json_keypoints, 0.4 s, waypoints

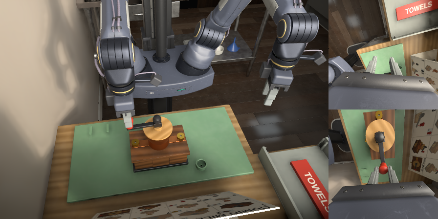R 512 -182 223, 1 0 -100, 100 0 1, 25. L 510 244 244, 0 0 -100, 94 -34 0, 36. Base. Camera 977 -151 758, -67 11 -74, 17 99 0
{"right": {"points": [511.1, -181.9, 343.2, 489.1, -182.0, 223.1, 534.5, -182.1, 223.3]}, "left": {"points": [509.9, 244.0, 364.1, 536.7, 234.3, 244.2, 484.0, 253.5, 244.0]}, "base": [0.0, 0.0, 0.000]}

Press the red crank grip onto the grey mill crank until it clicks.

{"right": {"points": [511.9, -181.3, 327.1, 502.0, -181.5, 207.1, 522.0, -181.5, 207.1]}, "left": {"points": [510.2, 244.0, 363.8, 537.0, 234.3, 243.9, 484.3, 253.4, 243.7]}, "base": [0.0, 0.1, 0.000]}
